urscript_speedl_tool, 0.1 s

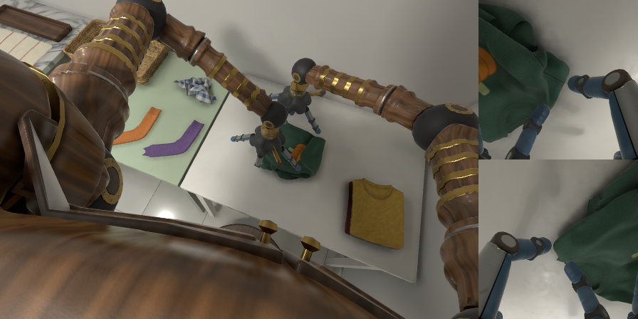R 222 845 586, 2 100 5, -58 5 -81, 34, tips 0 -27 179, 144 0 159, 0 26 179, -146 0 157. L 104 846 397, 0 100 0, -46 0 -89, 44, tips 0 32 179, 146 0 158, 0 -32 179, -146 0 158. Base. Camera 917, 0 91 41, 100 0 0

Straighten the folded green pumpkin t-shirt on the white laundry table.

speedl(in_tool([-0.008, 0.017, 0.019, 0.04, 0.02, -0.28]), a=5) # right
rq_move(211) # right
set_thumb([0.000, 0.000, 0.000]) # right
set_index([0.000, 0.000, 0.000]) # right
set_middle([0.000, 0.000, 0.000]) # right
set_ring([0.000, 0.000, 0.000]) # right
speedl(in_tool([-0.013, -0.015, 0.013, -0.02, 0.01, -0.03]), a=5) # left
rq_move(197) # left
set_thumb([0.000, 0.000, 0.000]) # left
set_index([0.000, 0.000, 0.000]) # left
set_middle([0.000, 0.000, 0.000]) # left
set_ring([0.000, 0.000, 0.000]) # left
set_base([0.000, 0.000, 0.00])
